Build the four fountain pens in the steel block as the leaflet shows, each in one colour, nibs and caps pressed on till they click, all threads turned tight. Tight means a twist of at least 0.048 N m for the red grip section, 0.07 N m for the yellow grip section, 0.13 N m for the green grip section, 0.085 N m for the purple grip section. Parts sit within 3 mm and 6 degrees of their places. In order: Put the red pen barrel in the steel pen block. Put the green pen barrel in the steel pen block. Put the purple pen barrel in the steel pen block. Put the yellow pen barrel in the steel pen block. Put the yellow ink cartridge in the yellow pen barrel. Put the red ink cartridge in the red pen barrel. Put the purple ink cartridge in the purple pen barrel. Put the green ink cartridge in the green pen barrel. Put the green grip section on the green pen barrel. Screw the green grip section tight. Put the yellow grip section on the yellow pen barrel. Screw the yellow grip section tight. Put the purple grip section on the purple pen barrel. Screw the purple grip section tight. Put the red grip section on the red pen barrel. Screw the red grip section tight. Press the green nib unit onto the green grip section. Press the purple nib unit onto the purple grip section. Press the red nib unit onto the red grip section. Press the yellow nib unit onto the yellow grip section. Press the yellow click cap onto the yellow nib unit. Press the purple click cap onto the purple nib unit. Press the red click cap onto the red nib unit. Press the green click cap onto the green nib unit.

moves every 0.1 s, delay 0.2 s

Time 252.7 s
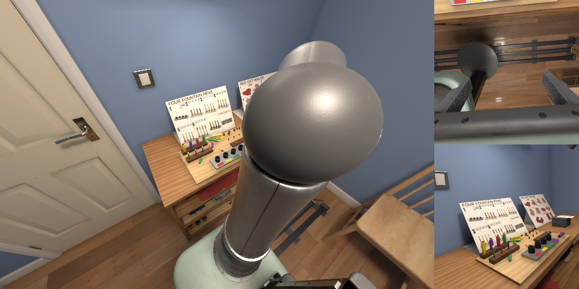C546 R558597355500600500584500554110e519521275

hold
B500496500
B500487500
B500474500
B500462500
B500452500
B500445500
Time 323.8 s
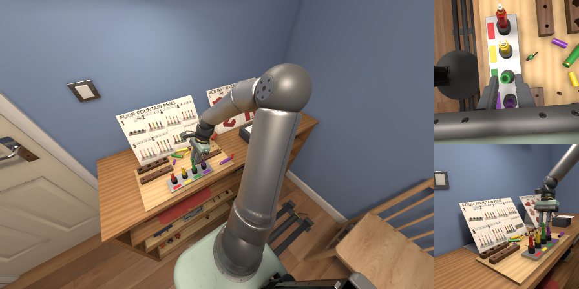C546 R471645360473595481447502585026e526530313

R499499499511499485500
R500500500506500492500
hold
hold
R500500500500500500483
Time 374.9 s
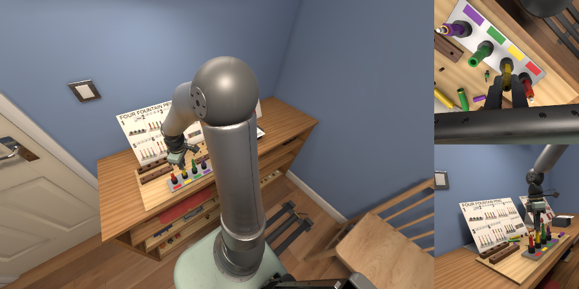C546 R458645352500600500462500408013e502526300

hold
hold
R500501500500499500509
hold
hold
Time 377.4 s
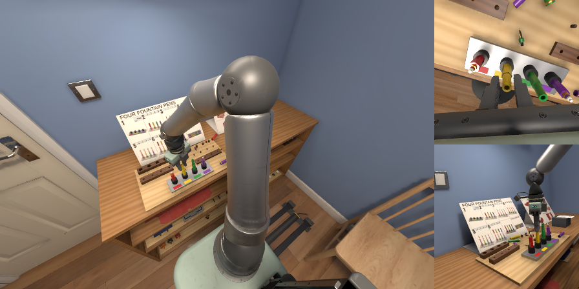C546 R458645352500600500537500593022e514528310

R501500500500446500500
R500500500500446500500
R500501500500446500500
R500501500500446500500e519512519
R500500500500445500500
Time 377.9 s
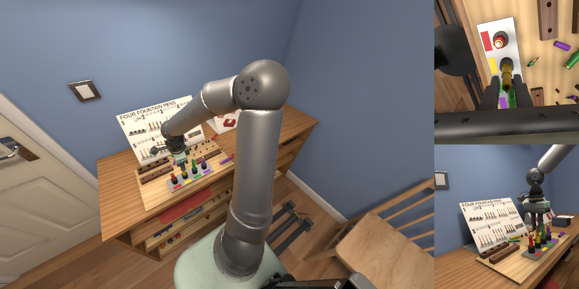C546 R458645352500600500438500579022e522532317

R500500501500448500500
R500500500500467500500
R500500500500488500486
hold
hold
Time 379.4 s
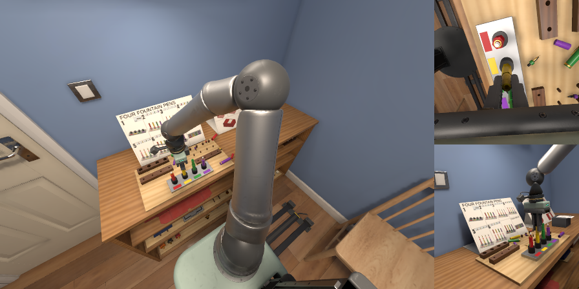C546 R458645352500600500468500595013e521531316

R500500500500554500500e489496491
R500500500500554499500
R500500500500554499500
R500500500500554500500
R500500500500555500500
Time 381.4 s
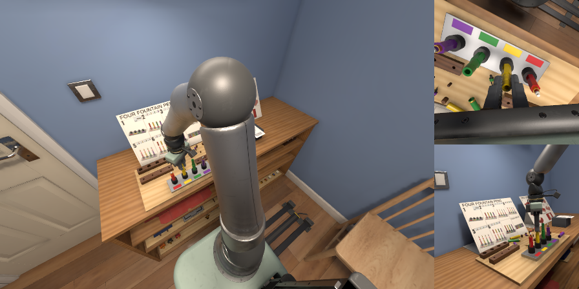C546 R458645352500600500453500412013e502526300

R500500500500500499513
hold
hold
hold
hold
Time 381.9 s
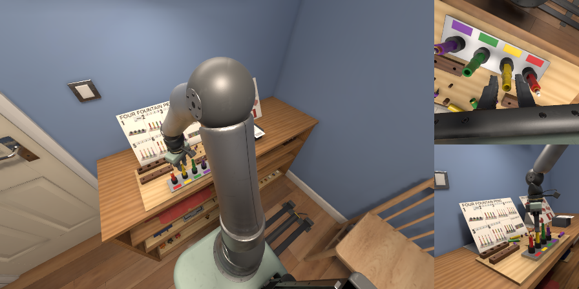C546 R458645352500600500453500412026e502526300

hold
R500500500500477501500
R500500500500454501500
R500500500500446500500e508500506
R500500500500445500500
R501500500500446500500
R500500499500450500500
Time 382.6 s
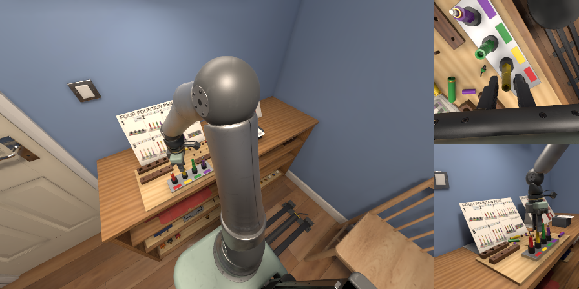C546 R458645352500600500527500404026e504526302

R500500500500469500500
R500500501500489500482
hold
hold
hold
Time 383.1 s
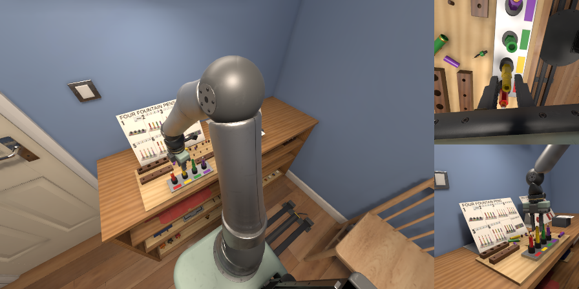C546 R458645352500600500570500428013e506527303

R500500500500504500500
R500500499500524500495
R500500500500544500500
R500500500500553500500
R500500500500555500500
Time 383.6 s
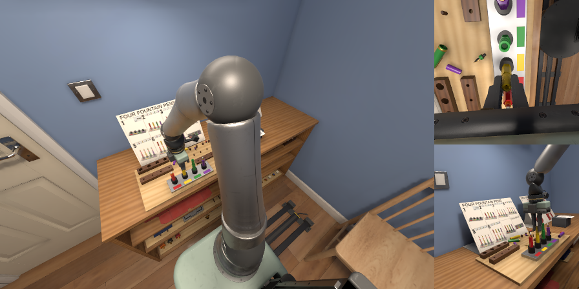C546 R458645352500600500550500413013e505526302

R500500500500555500500
R500500500500551500500
R500500500500532500500
R500500500500511500500
hold
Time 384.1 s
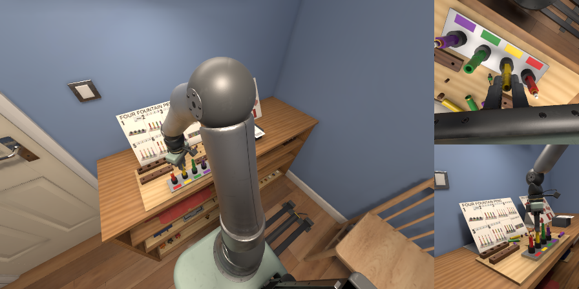C546 R458645352500600500457500410013e502526300

R500500500500501500500
hold
hold
R500500500500500500513
hold
hold
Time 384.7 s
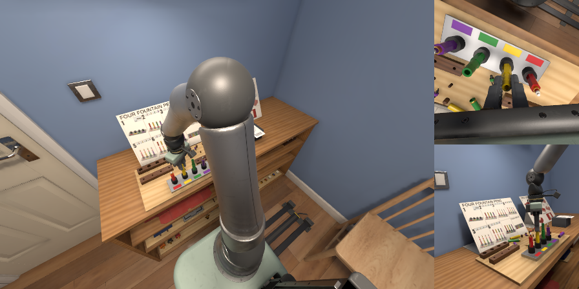C546 R458645352500600500453500412026e501526300

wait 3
R500488500
R500477501500499500500
R497476505501491498500
R492483510502481497500
R488490514502475496500e498503510
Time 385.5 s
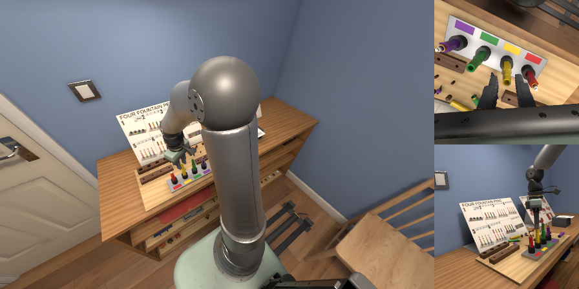C546 R458640352500600500453500412026e503525297

R488494517502472495500
R487498519502471496500
R485502518503470496500
R486506518503471496500
R486509518503471496500
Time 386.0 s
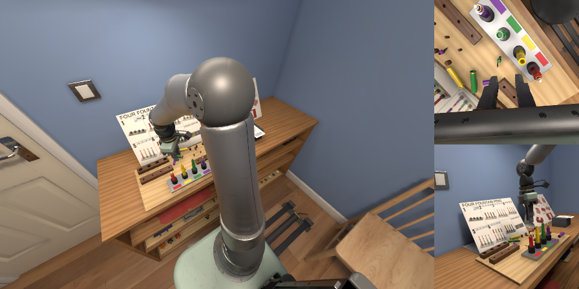C546 R452634361506600506504506400026e500528303

R488511517503471496500
R489513515503471496500
R490515513503471496500
R490517512503471496500
R491519511503471496500
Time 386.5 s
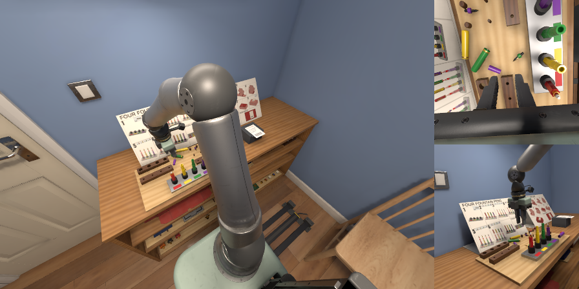C546 R445640370508598516558508419026e495532311

R493519510503471496500e497509515
R494520509503471495500e498509515
R495521507503471496500
R495522506503471496500
R496522505502473496500
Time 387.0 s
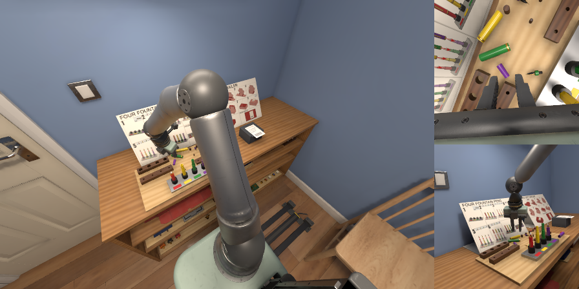C546 R440651376505597525593505463026e493537319

R496522504502479497500
R498519503502487498500
R500511501501493499500
R500503501500498500500
hold
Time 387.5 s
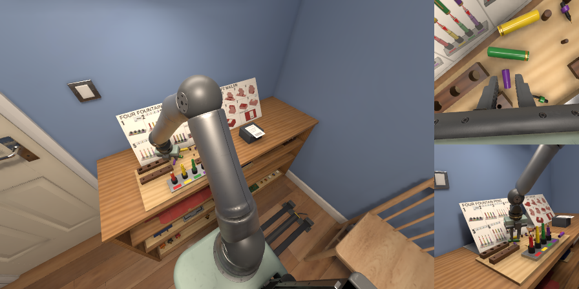C546 R438662378500596530600500501026e490541324

R500500500
R500501500
R500506501
R499512502
R499514502
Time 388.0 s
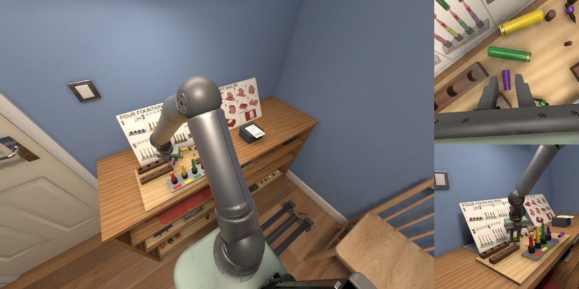C546 R438663378499595530600500503026e490541325

R499511502
R500506501
hold
R500500500
R500500500501500500491
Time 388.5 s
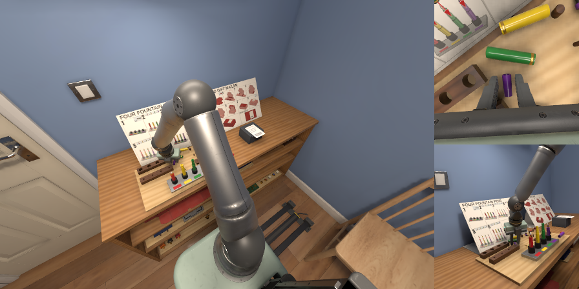C546 R438669379499596530600500503026e487544327

hold
R500500500500500500500
R500500500
hold
R500500500500500500492
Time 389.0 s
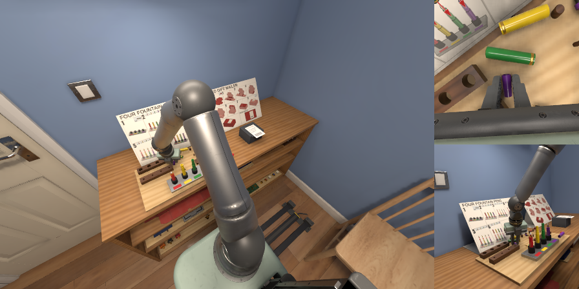C546 R438669379499595530600500503017e487544327

R500500500
hold
hold
R500487500
R501474499498501500500
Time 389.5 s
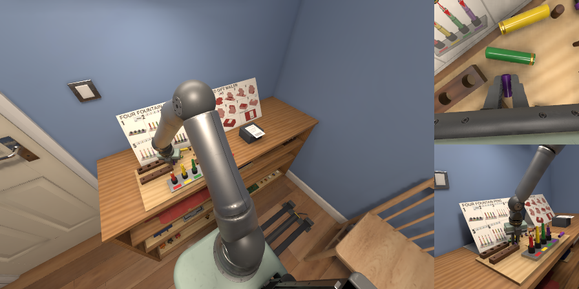C546 R438668379499595530600500502013e487544327

R510474496490504503500e533492505
R518480494481507507500
R524483493475510510500
R525484490472511511500
R526485490471511511500
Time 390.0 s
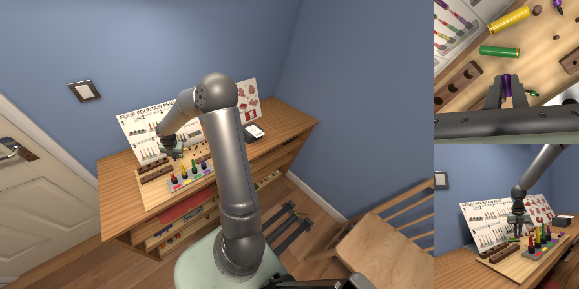C546 R445656376493600507599508491013e505541330

R527485490471510512500
R527485490471511512500
R527484491470511511500e544523517
R527484491470510511500e542525517
R528485492471511511500e539525513
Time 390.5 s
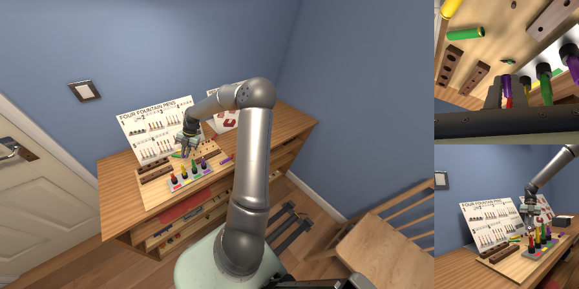C546 R459647371469586459592516464013e530549339

R528485493471511511500
R529485494471511511500
R528487494472510511500
R527490495474509510500
R521497497480507507500
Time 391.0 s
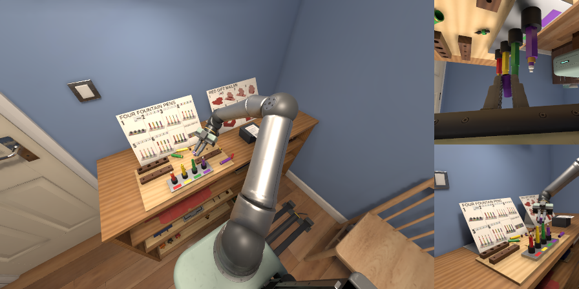C546 R475639367443545431579508439013e550563344

R513504498488505504500
R505505499495502502500
hold
hold
hold
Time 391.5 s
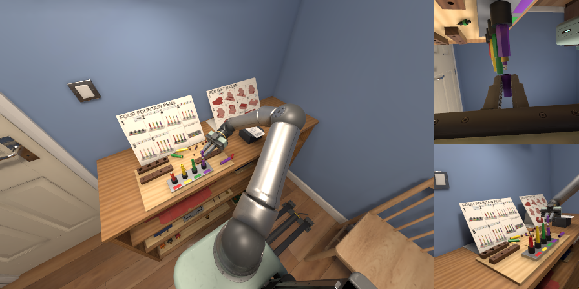C546 R481639366435526429574500433013e557570346

R500504500500500499500
R500508500499500499500
R500510500
R500510500e503507503
R500507499e503505502
Re501501500
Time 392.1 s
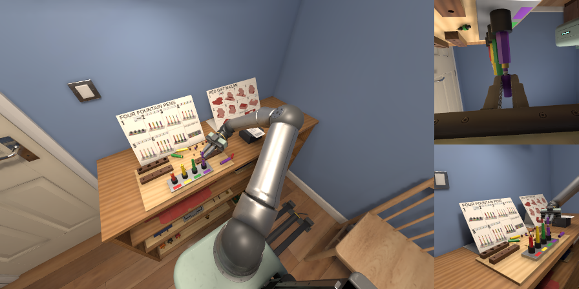C546 R481642366435526428574499433013e557572347

R500500500
hold
R500500500501500499500
R500500500502500499500
R500501500503500500500
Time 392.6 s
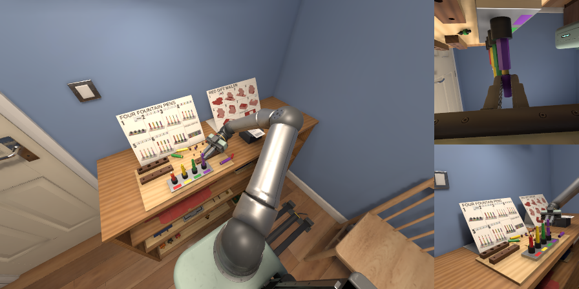C546 R481644366435526428574499433013e557573347

hold
R500501500501500500500
R500502500
R500502500
hold
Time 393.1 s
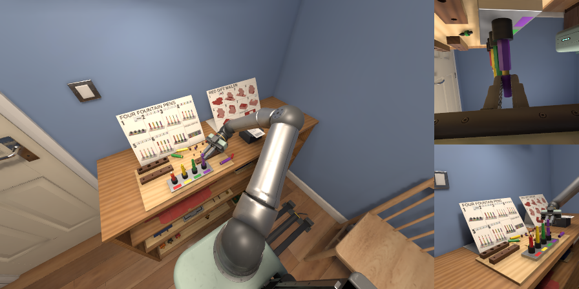C546 R481644366435529430574501433013e557572347

R500501500
hold
hold
R500500500500500500513
hold
hold
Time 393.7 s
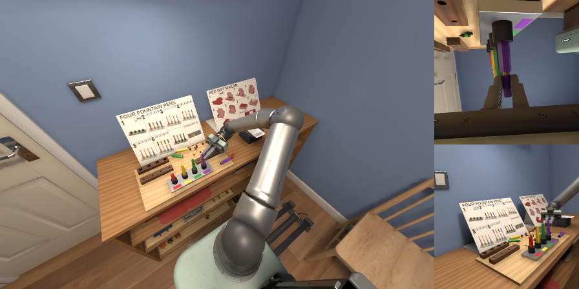C546 R481645366435529430574501433014e557572347

hold
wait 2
R500500500505494496500
R500500500511487491500
R500499500517481488500
R501500500522477487500
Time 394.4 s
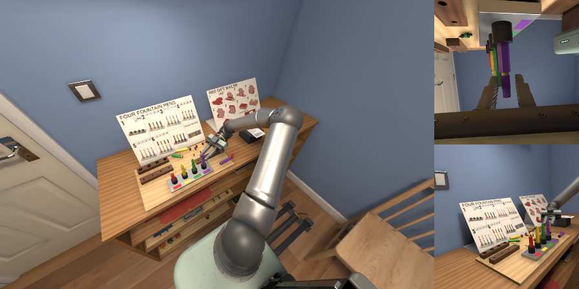C546 R481645366441536427578501438026e552569347

R501500500524475488500e469472491
R501499500525475490500
R501499501526475493500
R500499501527475495500
R500499501528475498500e486468470
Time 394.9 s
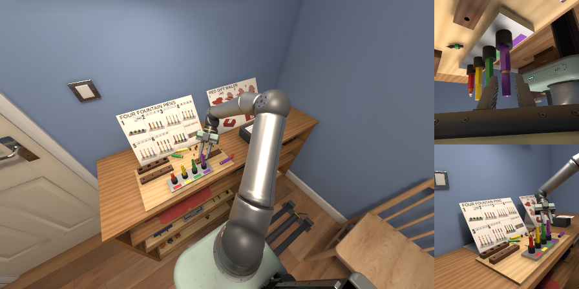C546 R482644366485575436598501478026e536552341

R500499500527475501500
R500499501527475503500
R500499501526476505500
R500499500520480506500
R500500500514482506500e505487476
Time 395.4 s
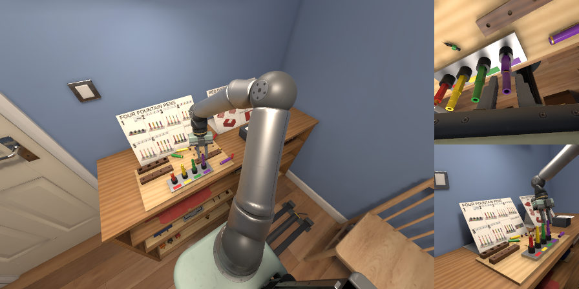C546 R482644367505598481596500528026e531535321

R500500501507469504500
R500500500502454502500
R500500501500447501500e523512511
R501500500500446500500
R500500500500446500500e524516515
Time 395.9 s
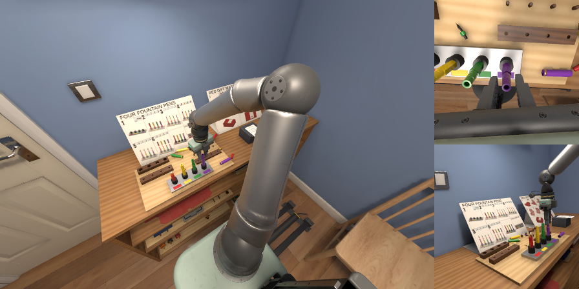C546 R482644367500600500569500573026e535533316

R499500500500446500500
R501500500500446500500e524520516
R500500500500446500500
R500501500500446500500
R500501500500450500500e520523515
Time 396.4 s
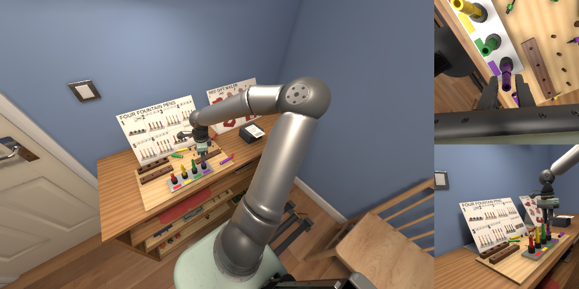C546 R482644367500600500461500592026e552545326

R500500500500469500500
R500500500500490500500
hold
hold
R500500500500500500483
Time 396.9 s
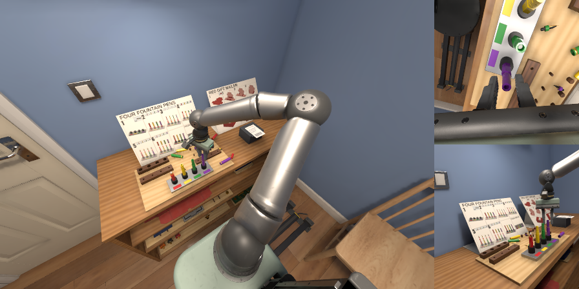C546 R482644367500600500417500555026e557551330

R500500500
hold
hold
R500500500500504500500
R500500500500524500500
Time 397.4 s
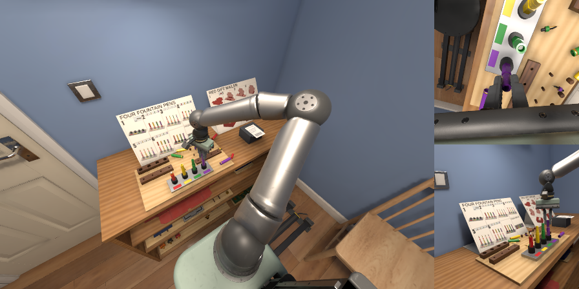C546 R482644367500600500417500555013e557551330

R500500500500544500500
R500500500500553499500e479478486
R500500500500554499500
R501500500500554500500
R501500500500554500500e477483485
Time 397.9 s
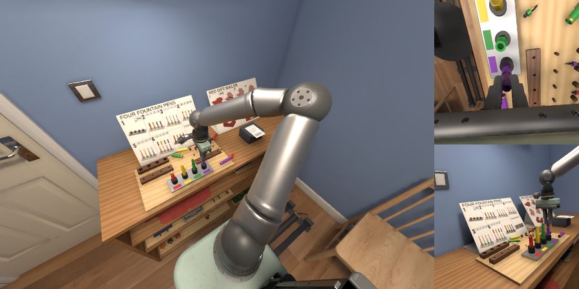C546 R482644367500600500469500595013e548541323

R500500500500554500500
R500500500500554499500
R500500500500554499500e478488489
R500500500500554500500
R500500500500554500500
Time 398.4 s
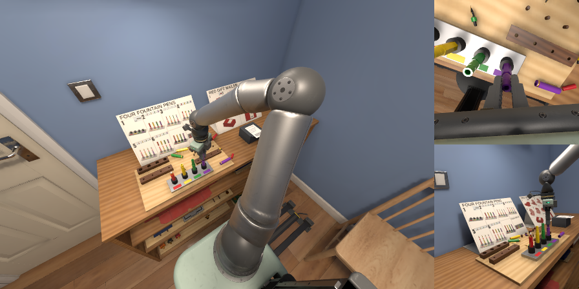C546 R482644367500600500566500575013e535533316

R500500500500554500500e482493491
R500500500500555500500
R500500500500554500500
R500500500500554499500e487496494
R500500500500554500500
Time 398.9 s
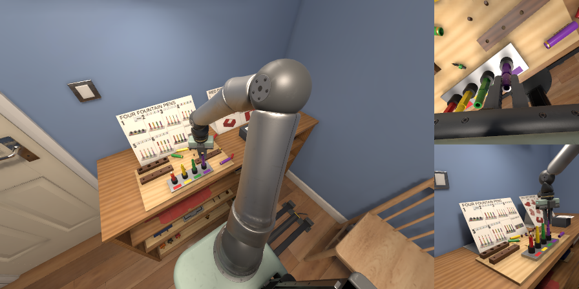C546 R482644367500600500598500480013e525529311

R500500500500554500500
R500500500500555500500
R500500500500555500500e491498496
R500500500500554500500
R500500500500554500500
